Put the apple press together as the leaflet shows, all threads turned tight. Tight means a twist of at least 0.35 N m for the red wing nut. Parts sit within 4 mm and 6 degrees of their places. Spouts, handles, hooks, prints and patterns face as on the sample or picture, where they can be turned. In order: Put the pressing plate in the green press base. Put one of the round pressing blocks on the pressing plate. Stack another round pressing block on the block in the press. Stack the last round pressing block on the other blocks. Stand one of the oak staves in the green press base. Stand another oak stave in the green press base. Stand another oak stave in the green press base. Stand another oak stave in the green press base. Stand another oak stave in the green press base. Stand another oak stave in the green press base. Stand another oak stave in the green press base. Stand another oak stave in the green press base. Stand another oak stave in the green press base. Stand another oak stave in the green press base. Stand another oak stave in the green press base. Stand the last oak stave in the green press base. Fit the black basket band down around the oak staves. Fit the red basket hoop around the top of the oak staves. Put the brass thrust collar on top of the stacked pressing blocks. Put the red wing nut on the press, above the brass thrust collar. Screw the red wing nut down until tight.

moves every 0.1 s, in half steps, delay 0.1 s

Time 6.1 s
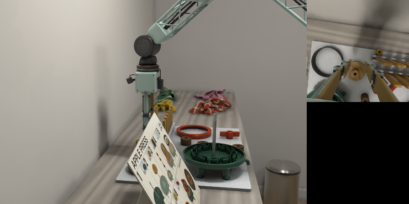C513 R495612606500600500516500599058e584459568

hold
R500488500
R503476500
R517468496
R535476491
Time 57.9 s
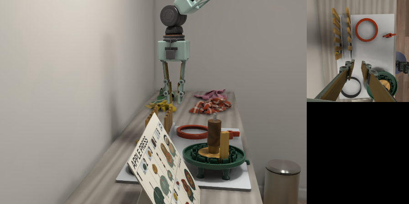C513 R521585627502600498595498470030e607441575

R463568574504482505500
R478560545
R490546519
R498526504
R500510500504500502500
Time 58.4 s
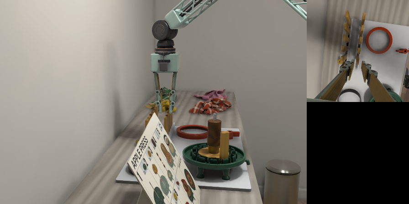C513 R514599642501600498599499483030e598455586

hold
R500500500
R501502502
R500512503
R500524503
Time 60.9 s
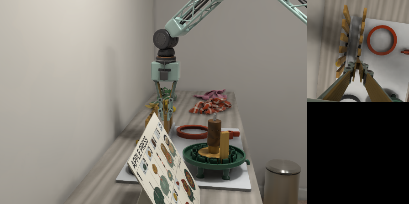C513 R514606642500600500599500483010e596457587

R518410469500502500500
R532410449500508500500
R541416434499512498500
R546426424497514497500
R549430419496514495500
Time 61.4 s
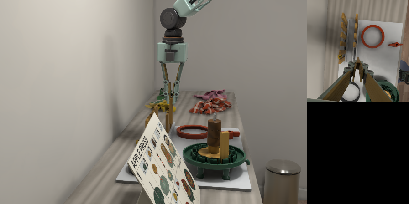C513 R521584631498600502597502477010e607442577

R551436415496516495500
R552438413497516497500
R552442413497516497500
R555446411495516497500
R554450409495516497500
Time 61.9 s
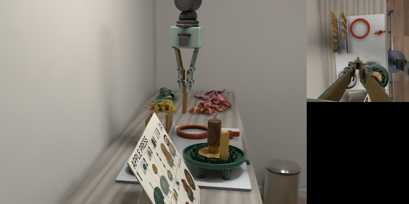C513 R534568609498600502593502464010e624425561

R556452408496516495500
R556454405497516497500
R556460405497516497500
R557464404495516497500
R559468403495516497500
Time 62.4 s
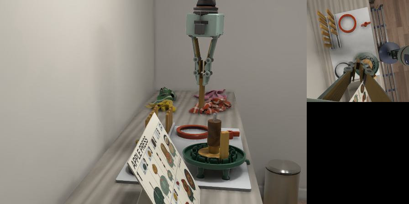C513 R548557585498600502587503451010e642414545

R560476401495516497500
R562486400496516495500
R560502401496514495500
R556520408495512497500
R543542427496510498500
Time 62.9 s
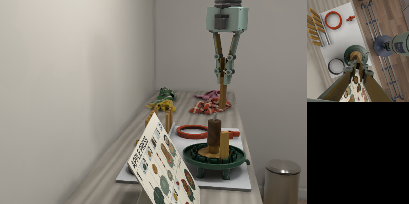C513 R563553561499600502580502439010e659407532

R530560448496506498500
R514560473
R505548490
R502524499
hold
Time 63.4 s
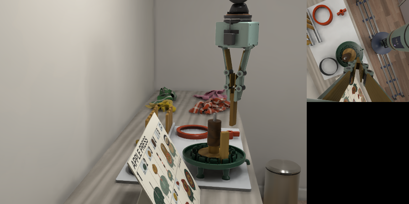C513 R569565551500600500577500437010e659407529

hold
R500500500
R500504500
R498518501
R498536501500502500500
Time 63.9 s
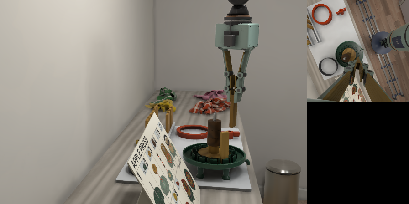C513 R569566551500600500577500437010e658407529

R498562501
R500580500
R500590500
R502586499
R500566500
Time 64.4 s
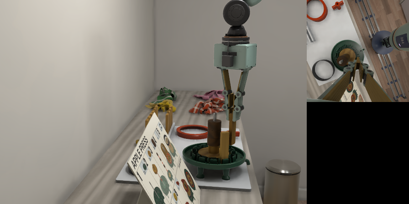C513 R569584552501600500577499436010e646411533

R500546500
R500532500
R500528500
R502524499
R500520500
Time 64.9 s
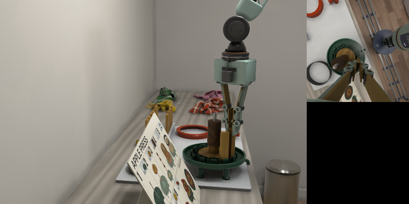C513 R569595551500600500577500436010e636415535

R500512500
R498508501
hold
R500504500
hold
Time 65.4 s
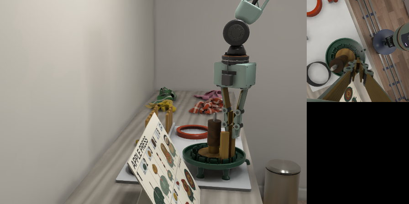C513 R569598551500600500577500436010e634416536

hold
R500506500500500500512
hold
hold
hold
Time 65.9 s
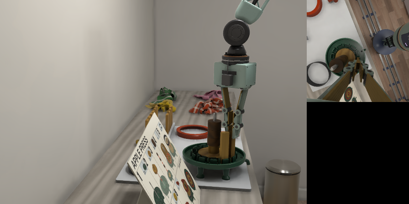C513 R569598551500600500577500436014e634416535

R500500500
hold
hold
hold
hold
hold
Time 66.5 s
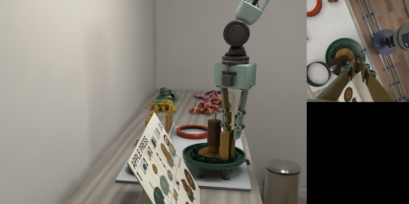C513 R569598551500600500577500436022e633416536

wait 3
R500484500
R500464500
R500434500
R498416501
R495412507
R486420517499498498508
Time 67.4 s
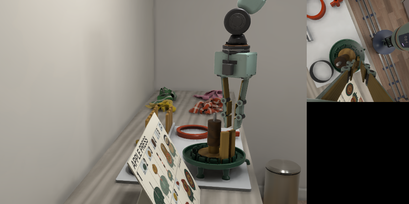C513 R569586551500600500577501436022e643412533

R464442538499496498500
R443458559499492498500
R427478575499488498500
R422490585502486499500
R421502586503484500500
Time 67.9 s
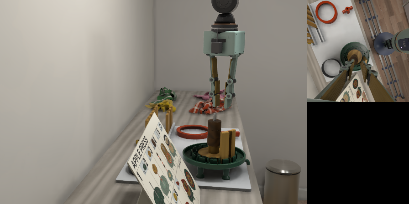C513 R558572562500600499580499440030e645411536

R421506586503482500500
R421512586503482503500
R421516586503482503500
R421518586503484503500
R420522584503484503500
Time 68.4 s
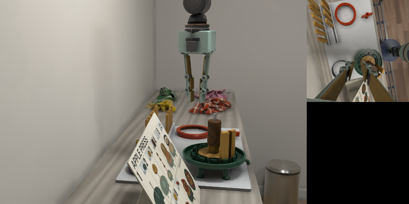C513 R539573584501600498588498453030e627421549

R422524585504484505500
R422528585504482505500
R422530585505482503500
R422534585504482502500
R423538582503484503500
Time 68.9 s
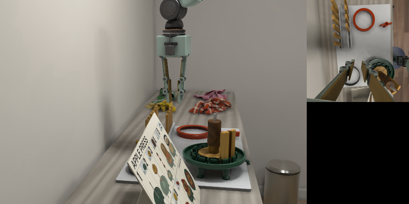C513 R519578605501600499594498466030e610434562

R424540581504484505500
R427546581504484505500
R429552577504484505500
R437562567504488505500
R449564554504492505500
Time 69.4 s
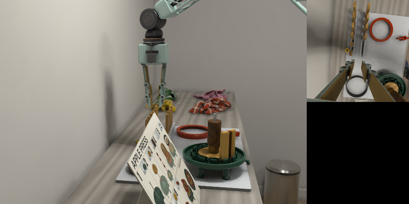C513 R500588625502600499598498480030e593453576

R470556533
R486544515
R497524503
hold
R500504500
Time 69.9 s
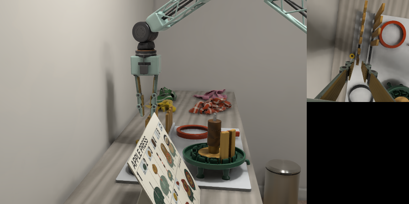C513 R493600633501600500599499484030e586464582

hold
R500502500
R500512500
R502524499
R502536499
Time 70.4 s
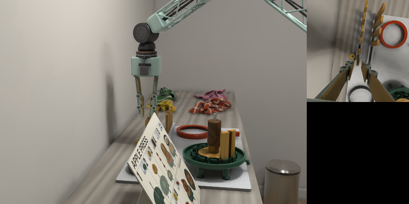C513 R493601633500600500599500484030e586464581

R500540500
R498534501
R498526501
hold
R502504499
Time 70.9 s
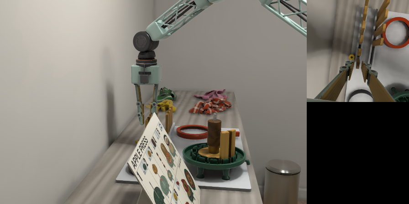C513 R493610633500600500599500484030e584467583

hold
R500500500
hold
hold
R500500500500500500470
hold
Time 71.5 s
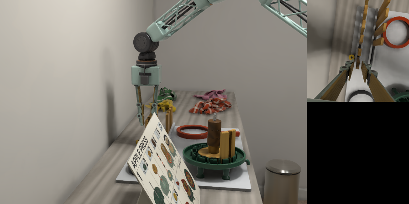C513 R493610632500600500599500484030e584467583

hold
hold
hold
hold
hold
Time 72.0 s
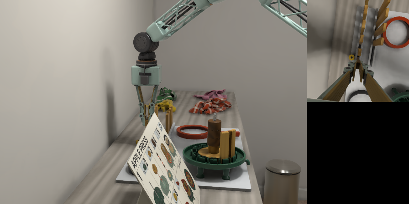C513 R493610632500600500599500484010e584467583

hold
R500498500
R500492500
R500478500
R500460500
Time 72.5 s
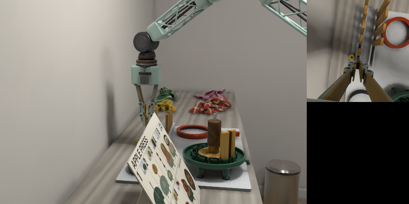C513 R493609632500600501599500484010e584467583

R505438493
R513420481499496498500
R524414464499486498500
R535424446499474498500
R542438438499466498500
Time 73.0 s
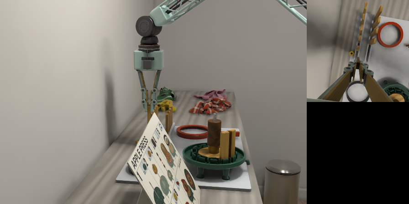C513 R497592627499600501599501490010e590457578

R543446437499462498500
R543454437497462497500
R542458435497462497500
R542462435497462497500
R544462434499462496500
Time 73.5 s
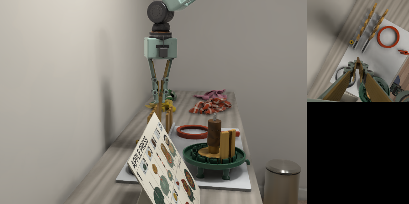C513 R508579611498600501597502523010e602441566

R545464433499462496500
R545466433497462497500
R545468433497460497500
R545470433497460497500
R547472431497462497500
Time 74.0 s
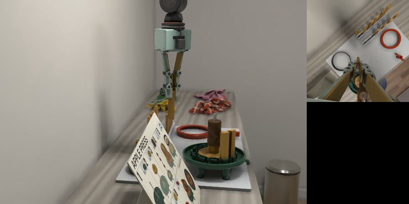C513 R519570594498600501584501555010e615429555

R547472431497462497500
R548474430497462497500
R547476429497462497500
R547478429497462497500
R547478429497460497500
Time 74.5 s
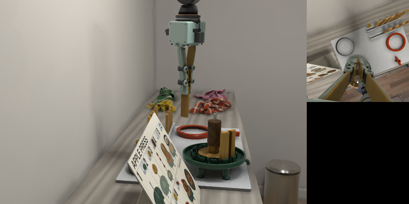C513 R531564576498600501561500579010e628420544

R547480429497460497500
R547484429497462497500
R550488426497462497500
R552492422497462497500
R550502423497468497500
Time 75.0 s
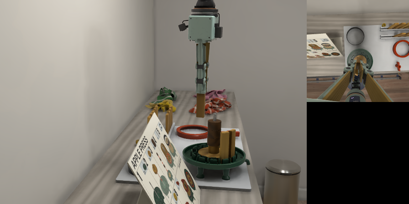C513 R543559558499600501530499595010e641413534

R545516430497478497500
R534528450497488497500
R518534474
R505530490
hold
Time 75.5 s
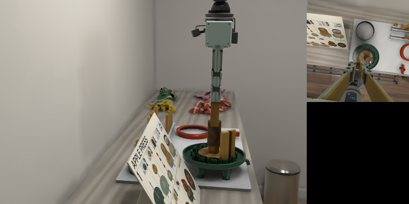C513 R552564545499600501517499599010e647410528

hold
hold
R498518501
R500538500500498500500
R498564501
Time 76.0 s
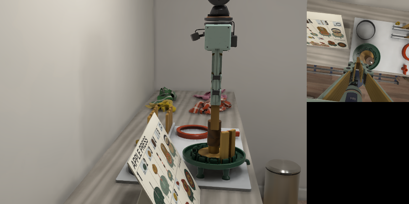C513 R552568545500600500517500599010e645411529

R500580500
R500588500
R500586500
R503566500
R500548500
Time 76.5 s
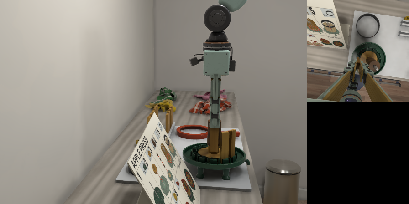C513 R552588545501600500516500599010e632416531

R500532500
R500528500
R500524500
R500518500
R500512500
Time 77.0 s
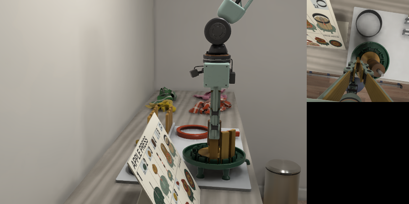C513 R552597545500600500516500599010e625419533

R500508500
R500506500
R500504500
hold
hold
R500504500500500500512
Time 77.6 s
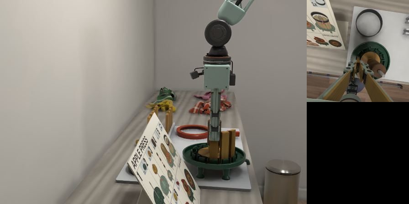C513 R552598545500600500516500599010e624420533

hold
hold
hold
hold
hold
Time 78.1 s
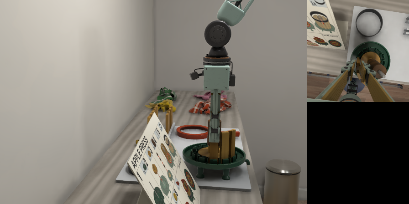C513 R552598545500600500516500599022e624420533

hold
hold
hold
hold
hold
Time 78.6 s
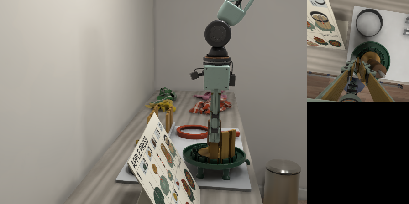C513 R552598545500600500516500599022e624420533

hold
hold
R500482500
R500460500
R500428500
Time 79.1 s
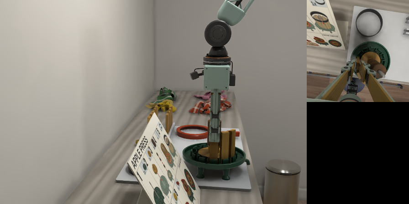C513 R552597545500600500516500599022e624420533

R498408504500502500508
R492400525499510498500
R485404547499518498500
R474428572499528498500
R472448584500536497500
